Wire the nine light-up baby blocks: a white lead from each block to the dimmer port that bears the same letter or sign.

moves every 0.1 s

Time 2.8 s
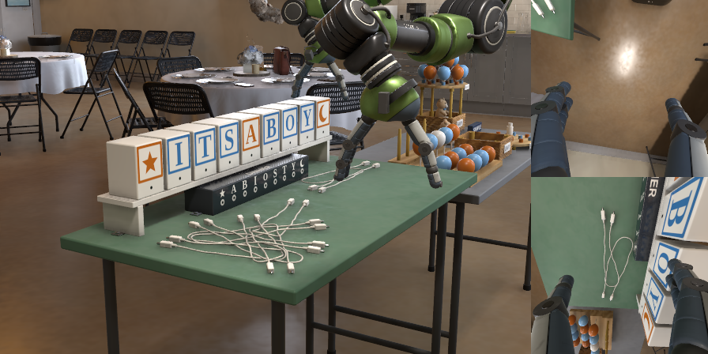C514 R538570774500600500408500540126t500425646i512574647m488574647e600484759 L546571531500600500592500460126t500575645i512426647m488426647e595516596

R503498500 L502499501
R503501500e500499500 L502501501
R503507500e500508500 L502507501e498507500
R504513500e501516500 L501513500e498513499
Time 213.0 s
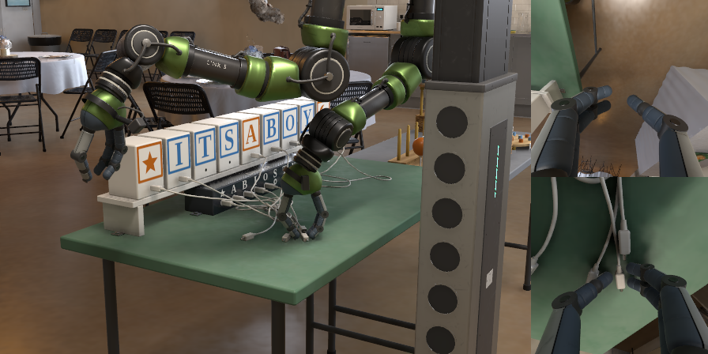C514 R520630644504600493598497518017t500482645i512517646m488516647e592540706 L422579576478596515447501415021t500519646i512481646m488481646e525539611

Rt500505500i500495500m500495500
Rt500505500i500495500m500495500
Rt500504500i500495500m500495500
Rt500499500i500495500m500500499
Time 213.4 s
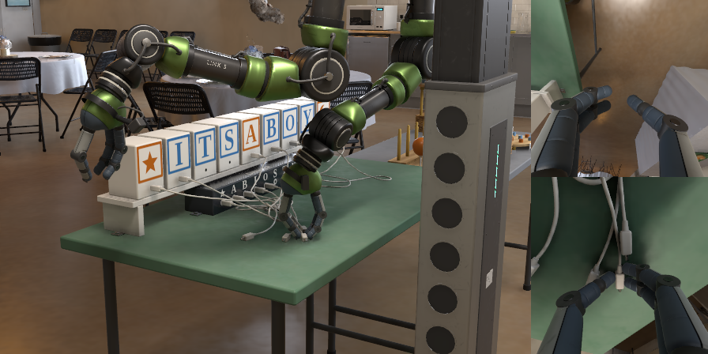C514 R520630644504600493598497518009t500486646i512512647m488513647e592540706 L422579576478596514447501415021t500519646i512481646m488481646e525539611

Rt500501500i500499500m500499500
Rt500507497i500496498m500494498
Rt500513494i500493496m500489496
R502500501t500517492i500489495m500486494
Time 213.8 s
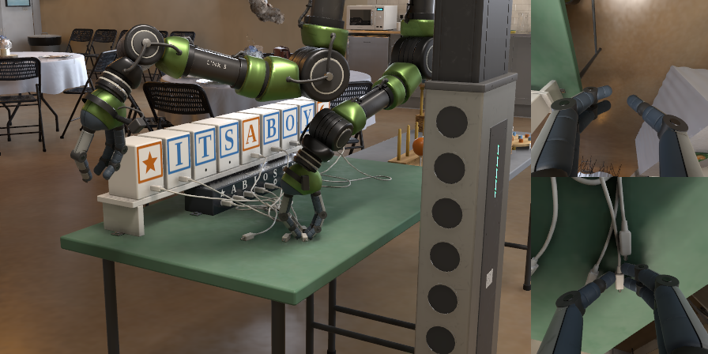C514 R520630644504600493598497518007t500487645i512510646m488512647e592540706 L422579576478596515447501415021t500519646i512481646m488481646e525539611

R502490501
R501477500t500515494
R501464500
R501460500
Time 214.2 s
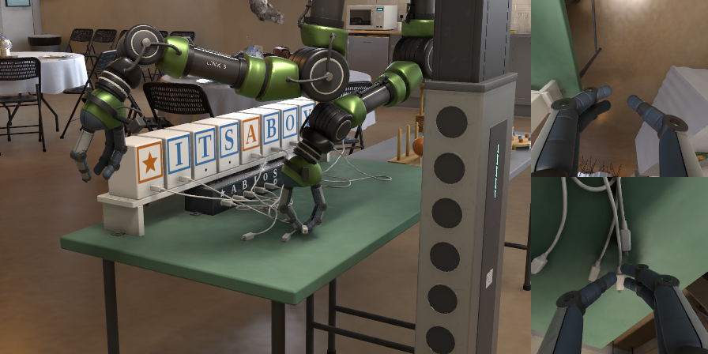C514 R520624644504600493598497518006t500488644i512510646m488512647e594540707 L422579576478596514447501415021t500519646i512481646m488481646e525539611

R502470500
hold
R501495500
hold
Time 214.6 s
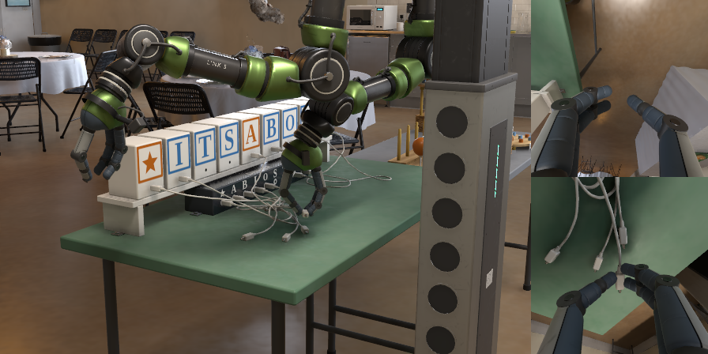C514 R520617644505600493598497518006t500488644i512510646m488512647e596540709 L422579576478596515447501415021t500519646i512481646m488481646e525539611

hold
R498493513500513500500
R495486526500527500500
R491479541500541500500
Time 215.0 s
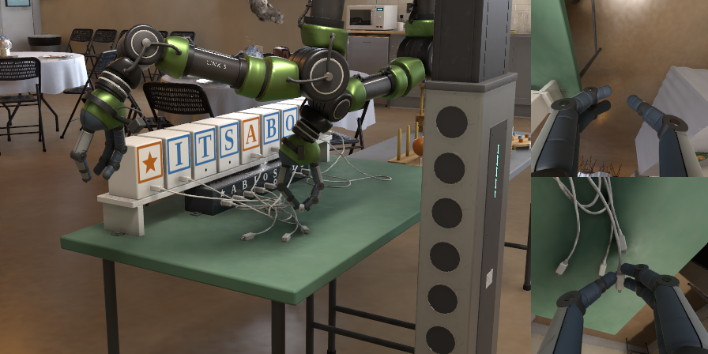C514 R519614649504600492600496499006t500488644i512510646m488512647e597540710 L422579576478596515447501415021t500519646i512481646m488481646e525539611

R488476549501549501500
R486474554502553501500
R485475556502555501500
R483479557502556500500
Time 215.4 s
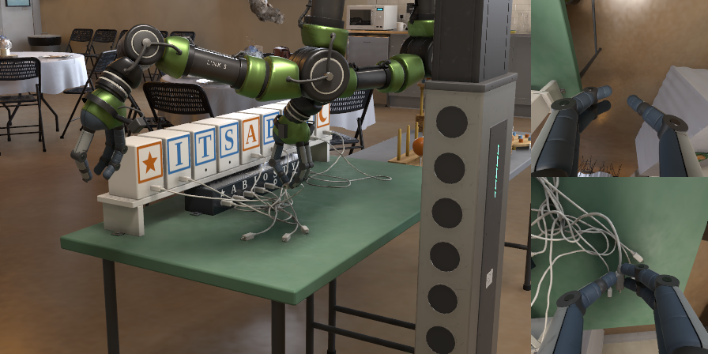C514 R513605667498600492580497440006t500488644i512510646m488512647e599540711 L422579576478596515447501415021t500519646i512481646m488481646e525539611

R481483557502557500500
R480489555502557500500
R480493554502557500500
R479497554502556499500
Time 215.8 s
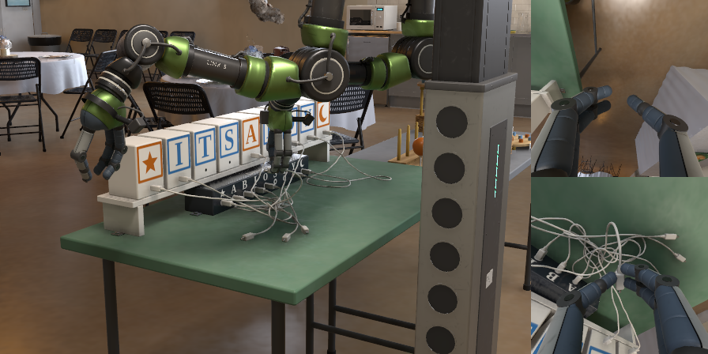C514 R505602686494600496524498403005t500488644i512510646m488512647e593540707 L422579576478596515447501415021t500519646i512481646m488481646e525539611

R478498556502555499500
R475500559502551499500
R473501560502544499500
R471505555501531499500
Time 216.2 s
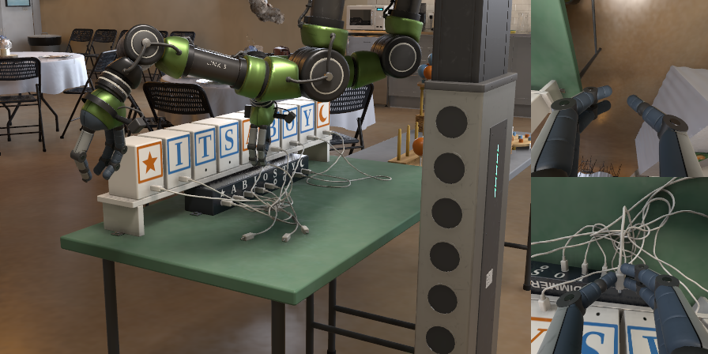C514 R495602706494600501466499406005t500488644i512510646m488512647e579539704 L422579576478596514447501415021t500519646i512481646m488481646e525539611

R470508547501518499500
R474510535501508499500
R480508524501503500500
R489505513
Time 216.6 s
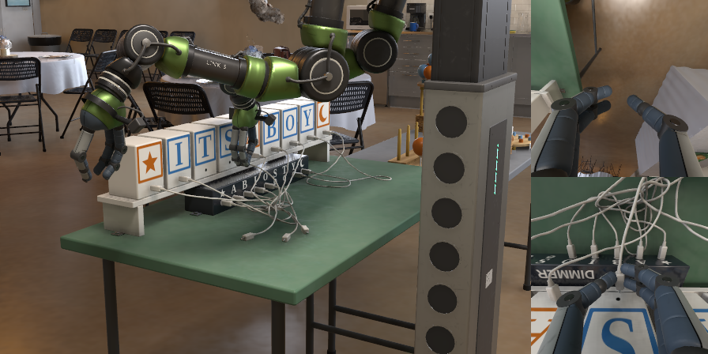C514 R485606718496600502455500411005t500488644i512510646m488512647e566536706 L422579576478596514447501415021t500519646i512481646m488481646e525539611

R496502506
hold
hold
hold
hold
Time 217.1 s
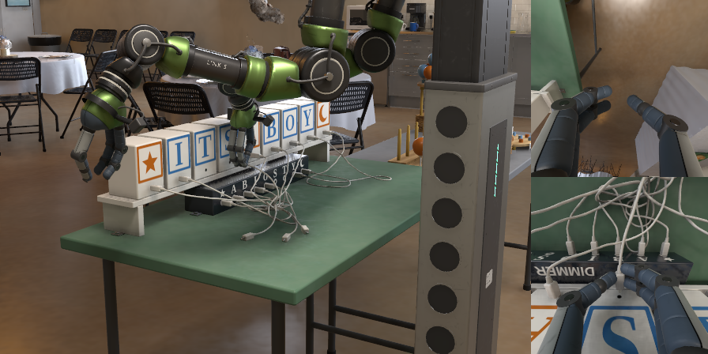C514 R485606719495600502455500410005t500488644i512510646m488512647e564535706 L422579576478596514447501415021t500519646i512481646m488481646e525539611

R499499501
R498499503
R496499504
R496499504
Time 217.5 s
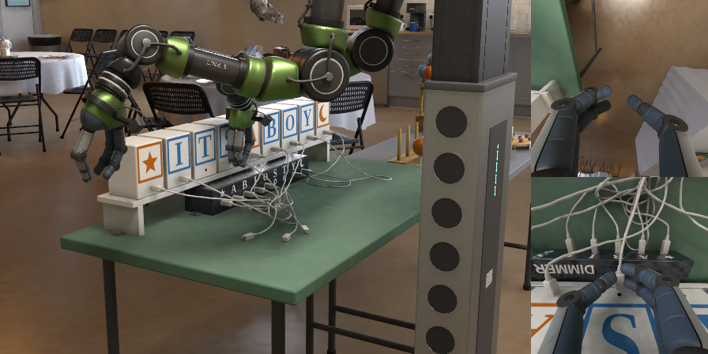C514 R483606719495600502456500410005t500488644i512510646m488512647e563535706 L422579576478596514447501415021t500519646i512481646m488481646e525539611

R495499504
R495499504
R495499504
R495499505
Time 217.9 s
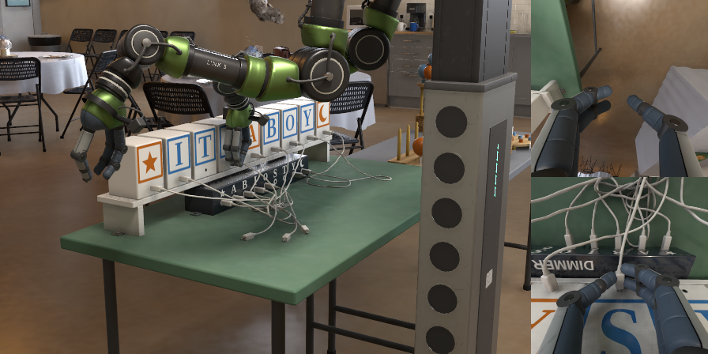C514 R482606721496600502456500410005t500488644i512510646m488512647e561534706 L422579576478596514447501415021t500519646i512481646m488481646e525539611

R494498505
R493498505
R492498506
R492499506
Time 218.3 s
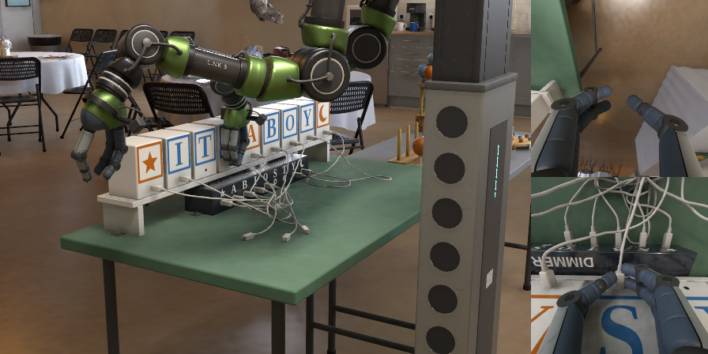C514 R480606721497600502456500410005t500489644i512511646m488512647e559533707 L422579576478596515447501415021t500519646i512481646m488481646e525539611

R491498507 L501499501
R490498508
R500500501500500501500
R501499500
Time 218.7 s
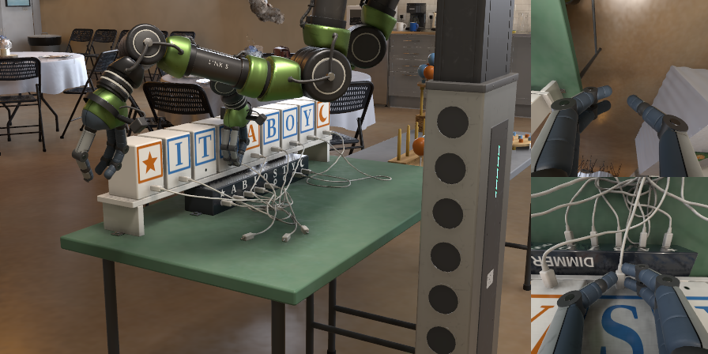C514 R481606721496600502456500410006t500489644i512511646m488512647e558533707 L423579576478596515447501415021t500519646i512481646m488481646e525539610

L499500502
hold
hold
hold
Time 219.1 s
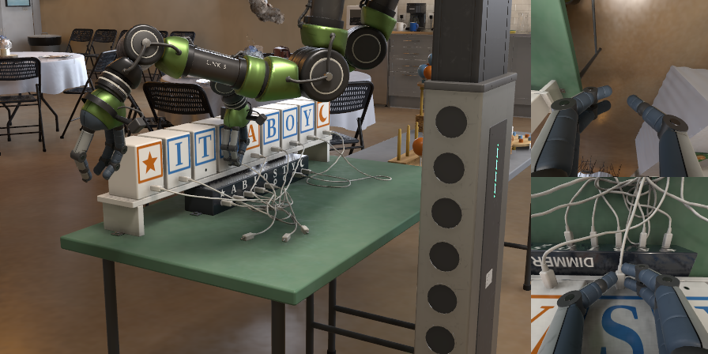C514 R481606721496600502456500410006t500489644i512511646m488512647e560534707 L422579576478596515447501415021t500519646i512481646m488481646e525539611

R500499500501500501500
R501499500
hold
hold
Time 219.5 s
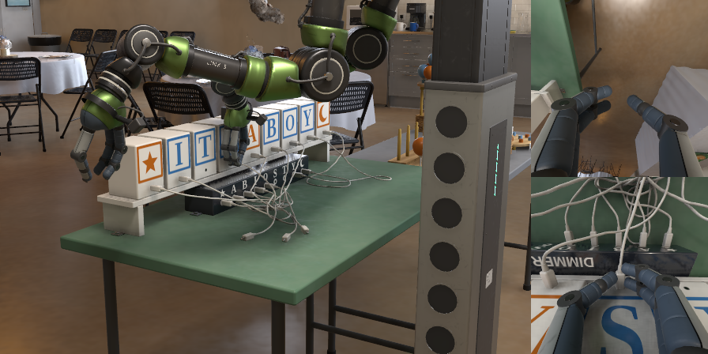C514 R481606721496600502456500410006t500489644i512511646m488512647e560534707 L422579576478596514447501415021t500519646i512481646m488481646e525539611

hold
Rm500487495
R501498500t500508496i500493497m500491496
Rt500499499i500501499m500500498
Rt500492501i500507500m500505500
Rt500492501i500508500m500506500
Rt500492502i500508501m500506501
